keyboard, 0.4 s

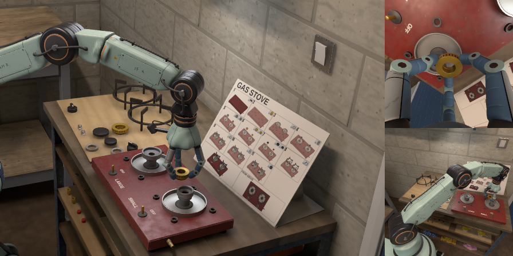R 27 851 1390, 0 100 -1, 72 1 70, 39, tips 0 -27 146, 24 14 146, -24 14 146. Base. Camera 988, 3 46 89, 100 -7 0

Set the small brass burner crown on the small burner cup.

> d13 f11 s29 x15
